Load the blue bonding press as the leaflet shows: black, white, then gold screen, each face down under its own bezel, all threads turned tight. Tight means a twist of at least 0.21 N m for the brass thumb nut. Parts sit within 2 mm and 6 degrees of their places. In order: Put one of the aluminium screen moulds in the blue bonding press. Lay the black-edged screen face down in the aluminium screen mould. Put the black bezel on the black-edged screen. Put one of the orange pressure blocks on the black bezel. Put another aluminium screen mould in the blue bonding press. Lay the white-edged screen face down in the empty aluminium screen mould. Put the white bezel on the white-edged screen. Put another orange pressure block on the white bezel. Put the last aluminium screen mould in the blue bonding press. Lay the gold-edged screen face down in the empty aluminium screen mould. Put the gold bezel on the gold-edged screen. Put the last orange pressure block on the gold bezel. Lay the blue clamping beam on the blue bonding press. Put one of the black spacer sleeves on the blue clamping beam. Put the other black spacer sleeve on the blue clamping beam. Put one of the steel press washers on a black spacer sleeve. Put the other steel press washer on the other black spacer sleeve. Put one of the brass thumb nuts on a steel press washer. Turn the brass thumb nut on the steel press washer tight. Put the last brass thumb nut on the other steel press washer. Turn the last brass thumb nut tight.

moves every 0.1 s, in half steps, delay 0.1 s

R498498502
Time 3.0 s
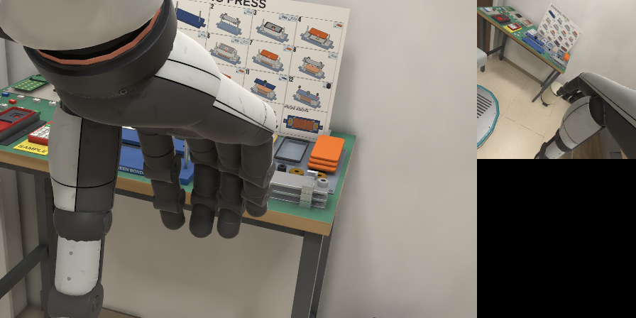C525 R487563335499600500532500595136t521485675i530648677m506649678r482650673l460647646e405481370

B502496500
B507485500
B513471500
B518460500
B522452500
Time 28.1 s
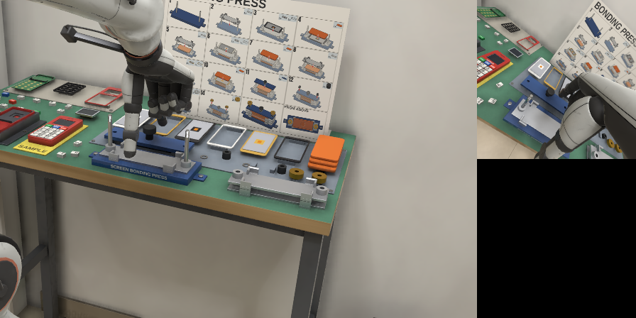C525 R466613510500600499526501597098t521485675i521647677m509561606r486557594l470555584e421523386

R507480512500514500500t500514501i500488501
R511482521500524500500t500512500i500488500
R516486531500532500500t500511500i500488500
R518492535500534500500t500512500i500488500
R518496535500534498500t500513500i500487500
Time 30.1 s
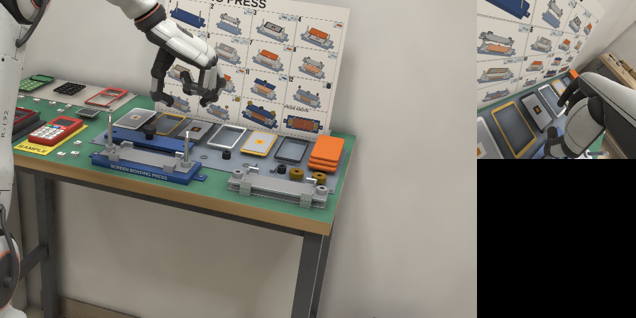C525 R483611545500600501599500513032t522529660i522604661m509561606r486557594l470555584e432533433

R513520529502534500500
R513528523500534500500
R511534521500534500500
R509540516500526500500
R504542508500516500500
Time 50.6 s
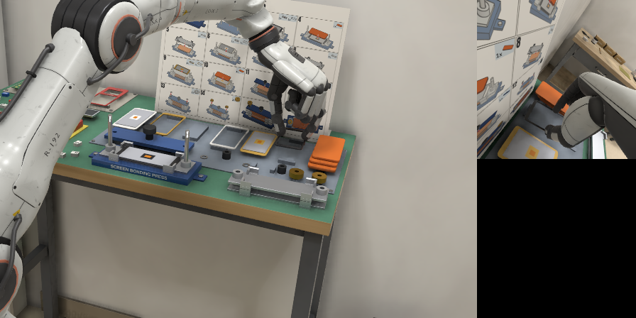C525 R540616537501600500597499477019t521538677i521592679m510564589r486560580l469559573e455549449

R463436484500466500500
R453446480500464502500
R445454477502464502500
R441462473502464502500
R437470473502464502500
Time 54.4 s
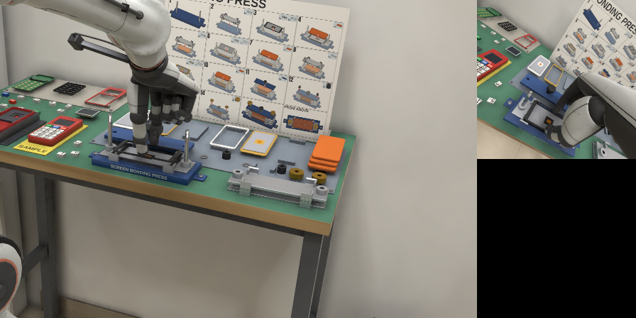C525 R467618510494600501529501596019t521538677i521592679m510564589r486560580l469559573e422523387

hold
R500506498
R500508498
R500510500
R502510500
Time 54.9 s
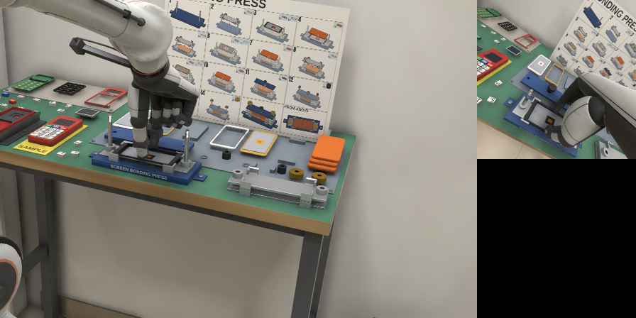C525 R467620510494600501529501596019t521538677i521592679m510564589r486560580l469559573e422523388

hold
R500504500
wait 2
Ri502486496
Rt501510497i501491497m499500503r500499502l501499502
Rt501501499i501501499m499498510r500498509l502496505
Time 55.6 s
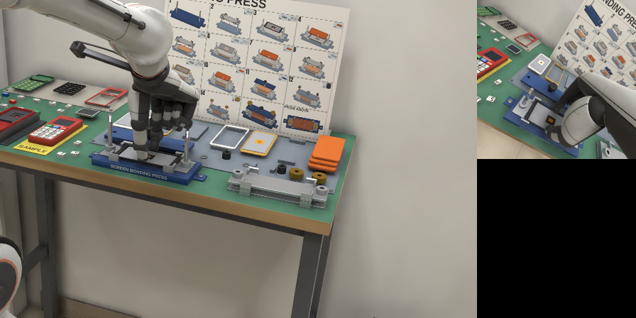C525 R467621510494600501529501596019t521537677i521592679m510564589r486560580l469559573e422523388

Rt500495500i500508500m499500510r500498507l501497510
Rt500494500i500509500m500499512
R500500498t500494500i499509500r500498505l500500505
Rt501495500i500503500m500499505l500500503
Ri499500500m500500502r500499504
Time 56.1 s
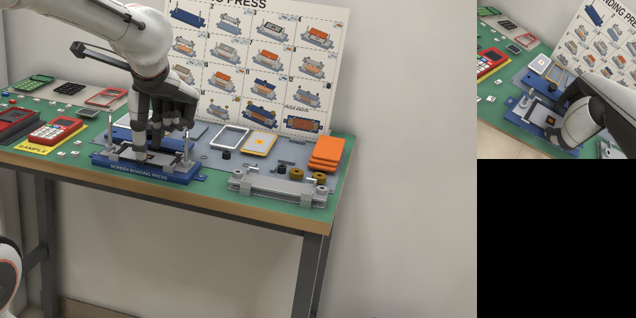C525 R467621510494600501529501596027t521533676i522601678m509562603r486558589l470556583e422523388

R500496500i500499500r500500502
R500486500t500501500r500501502
R502470500500502500500i500499500
R508452500500508500500
R516438503500514500500
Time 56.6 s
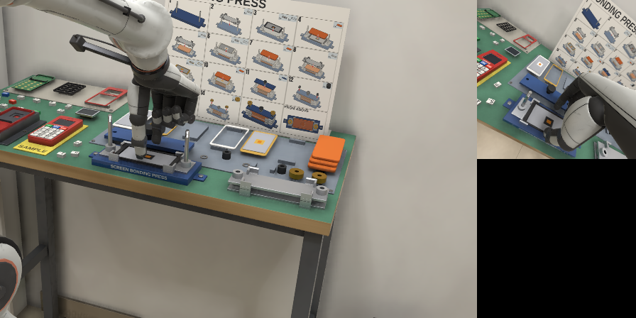C525 R467617510494600501530501595029t522531676i521602678m509562605r486557594l470556585e422523387

R534436508500524500500
R553442513498532500500
R567456517498534500500
R575470520498536498500
R579482522498536498500
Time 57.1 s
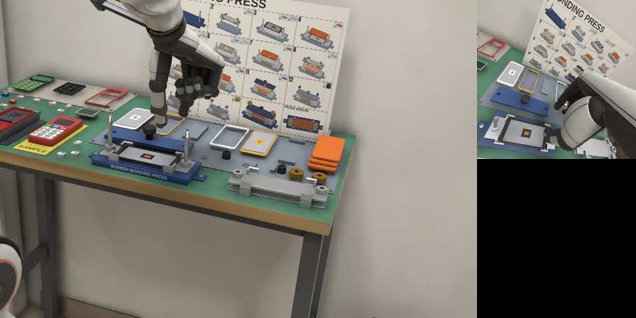C525 R480603513493600503554501584029t522531676i521602678m509562605r486557594l470556585e422523389

R579490522500536498500
R579496522500536496500
R579498520500536496500
R581498522500534498500
R581498522500536498500
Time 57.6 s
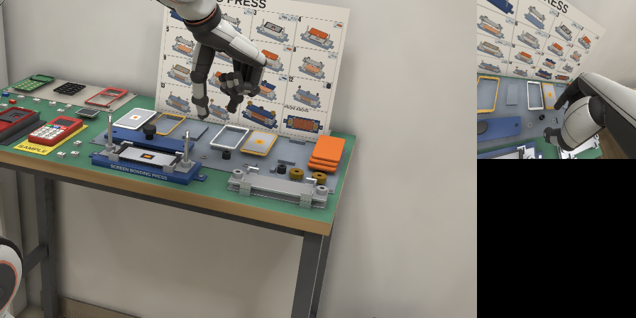C525 R502600519495600504579502562029t522531676i521602678m509562605r486557594l470556585e429523401

R581500522498536496500
R581500522500536496500
R579500522500536496500
R579500520500536498500
R579500520500534498500
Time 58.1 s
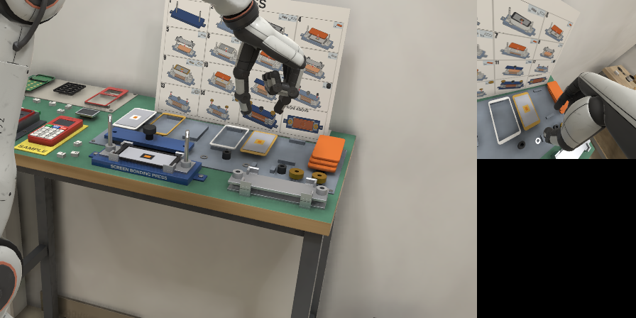C525 R524600525497600505595502532029t522531676i521602678m509562605r486557594l470556585e439527417

R581502522498536496500
R577502522498536496500
R577506522500536498500
R577512520500534498500
R575522520500534498500
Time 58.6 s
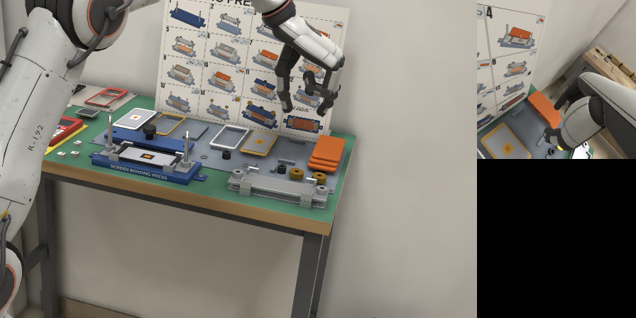C525 R543601530499600505600501502029t522531676i521602678m509562605r486557594l470556585e453538435

R565540519500532498500
R555554515500528498500
R535558510498518498500
R516550505500510498500
R504530502
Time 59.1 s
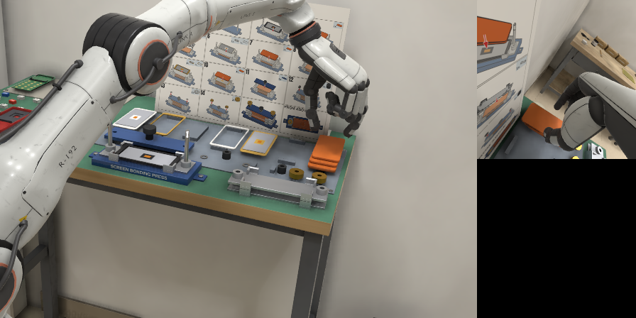C525 R560612534500600504597501475029t522532676i521602678m509562605r486557594l470556585e466558451

R500512498
R498500498
hold
hold
hold
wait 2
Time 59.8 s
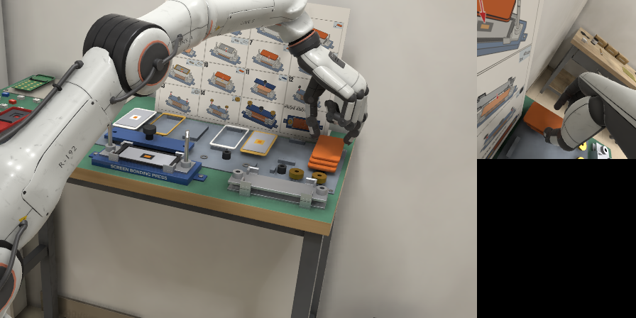C525 R560617535501600504596500473029t522532676i521602678m509562605r486557594l470556585e466558451

R498498498
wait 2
R498504498i500499500
R498512500t500506499i501493499m500500499r500500498l501500499
R498516500t500502500i500498500m500500501r499500500l501500500
R498514500t500504499i500495499m499500500
R498508498500500500500t501510498i501490498m500500496r500501497l500500497
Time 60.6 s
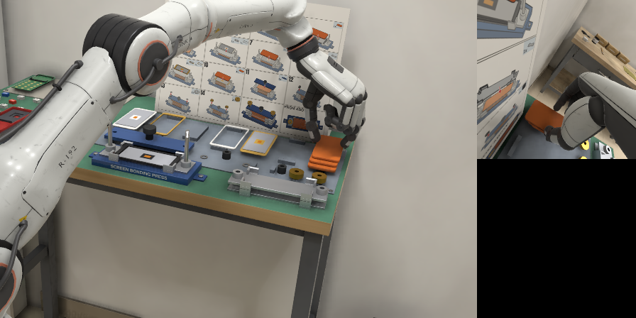C525 R560619535501600504596500473023t522535676i522598678m509561605r486557593l470556584e466558451

R498506498t499500500i500499500m500501500r501500500l500499500
Rt500503500i500496500m500500499r500500498l500500499
Rt499495501i499505501m500500503r500500502l500500502
Ri499506501
Ri498507501r500500502
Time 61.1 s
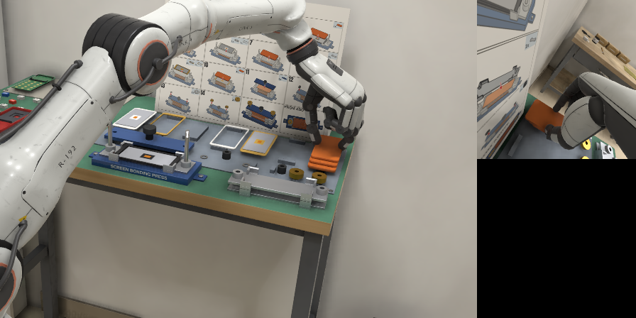C525 R560621535501600504596500474020t522537676i522595677m509561604r486557593l469556584e465558451

Rt500501501i499501501
Rt500504500i500499500
Rt500505500
Rt500506500
hold
R500500498t500505500
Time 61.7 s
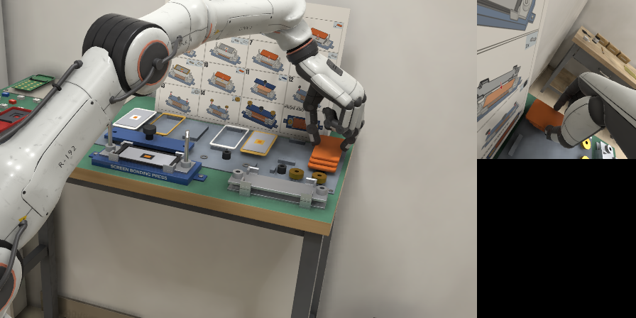C525 R560621535501600504596500473022t521538677i521599678m509562605r486557594l469556585e466558451

Rt500505500
Rt500505500
Rt500505500
Rt500505498i500493499m500500499r500500499l501500499
Rt501511496i501487497m500500496r500500496l501500496
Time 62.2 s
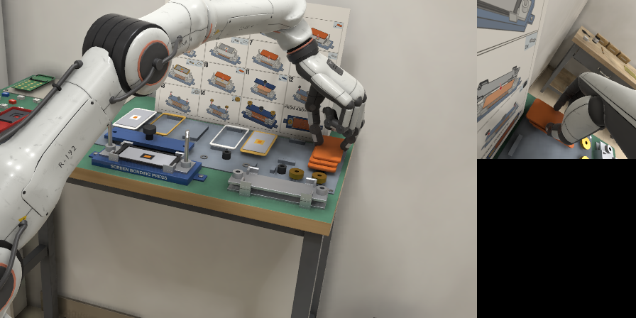C525 R560620535501600504596500473016t521543677i522599678m509562605r486557594l469556585e466558451

Rt502516495i502482496m500500495
Rm500500495r500500496l501501496
Rm500500495r500500496l501501496
Rm500500496r500500496
Rm500500496r500501496l500501497
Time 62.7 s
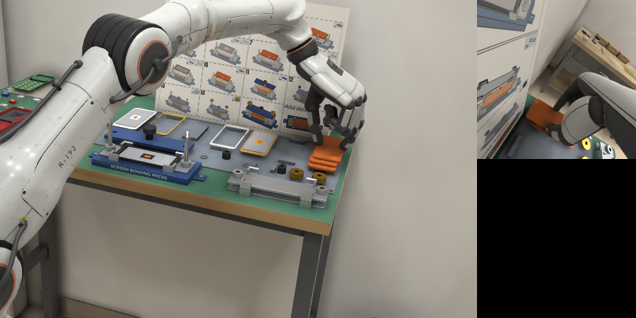C525 R560620535501600504596500473016t521542677i522597678m509562598r486557587l470557578e466558451

Rm500500496r500501496l500501497
Rm500500496r500501496l500501497
R498500498m500500496r499501496l500501497
R498498498
R498496498m500502498r499502498l500501498
